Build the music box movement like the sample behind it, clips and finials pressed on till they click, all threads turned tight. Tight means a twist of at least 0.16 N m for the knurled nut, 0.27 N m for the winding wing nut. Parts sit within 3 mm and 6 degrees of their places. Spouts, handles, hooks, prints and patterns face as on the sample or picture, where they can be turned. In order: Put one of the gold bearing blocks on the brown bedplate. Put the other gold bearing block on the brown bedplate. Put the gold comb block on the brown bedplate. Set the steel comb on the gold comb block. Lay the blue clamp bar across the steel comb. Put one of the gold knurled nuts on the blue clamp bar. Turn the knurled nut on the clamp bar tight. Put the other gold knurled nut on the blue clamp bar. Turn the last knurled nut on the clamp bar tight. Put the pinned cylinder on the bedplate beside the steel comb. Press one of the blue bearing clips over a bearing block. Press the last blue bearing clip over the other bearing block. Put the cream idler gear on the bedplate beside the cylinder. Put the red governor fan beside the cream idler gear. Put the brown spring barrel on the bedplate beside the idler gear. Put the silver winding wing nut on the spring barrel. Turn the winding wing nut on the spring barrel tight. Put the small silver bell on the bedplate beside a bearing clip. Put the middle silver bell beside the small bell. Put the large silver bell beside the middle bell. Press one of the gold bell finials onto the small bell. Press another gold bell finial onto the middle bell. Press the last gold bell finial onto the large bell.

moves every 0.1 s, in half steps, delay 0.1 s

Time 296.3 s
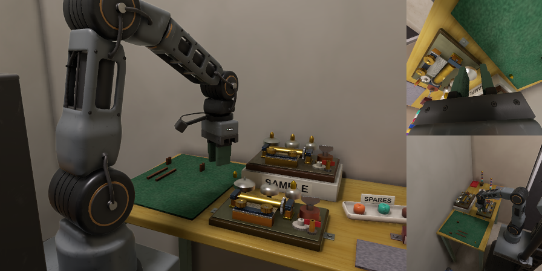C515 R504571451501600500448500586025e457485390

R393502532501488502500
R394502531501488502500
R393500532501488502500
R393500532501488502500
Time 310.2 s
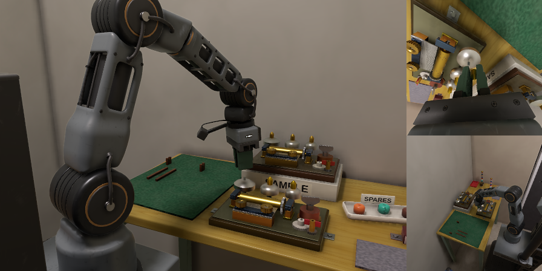C515 R527577451510599504468500595012e467488398

hold
hold
hold
R500502500
R500506500
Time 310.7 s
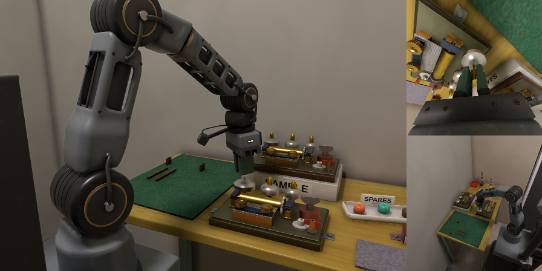C515 R527578451510599504466500594012e468488398

R500510500
R500510500
R499510498
R499510498
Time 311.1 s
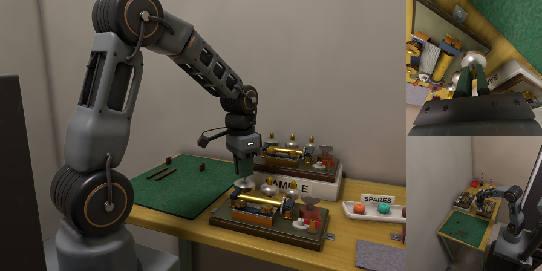C515 R527580451510599504466500594012e468488399

R500510500
R500510500
R500508500
hold
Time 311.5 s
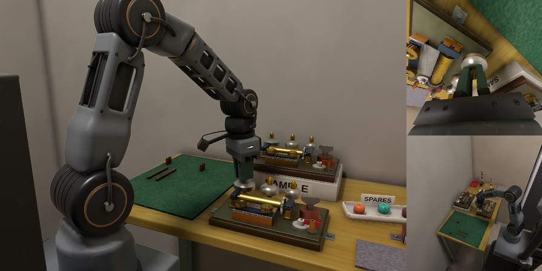C515 R527583451510599504466500594012e469489399

hold
R500502500498500501510
R500502500498500501508
hold
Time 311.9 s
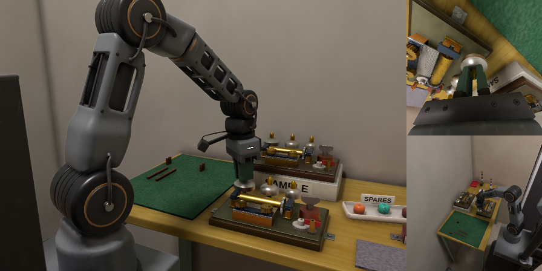C515 R527583451510599504466500594012e469489400

hold
hold
hold
hold
hold
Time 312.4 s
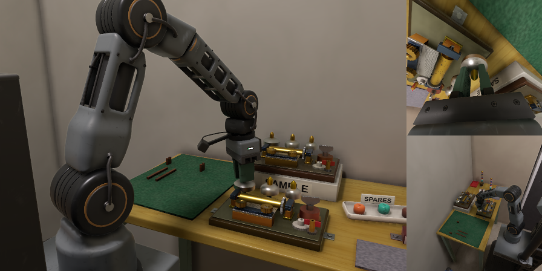C515 R527583451510599503466500594020e469489400

R500488500
R500474500500500500540
R500452500
R497432499
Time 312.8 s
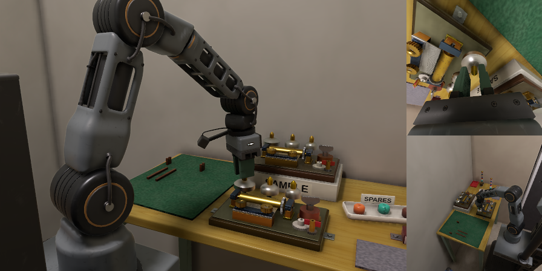C515 R527577451510599503466500594020e467488398

R494412499499500503500
R486404497499500506500
R460418490499500506500
R431440480498500504500
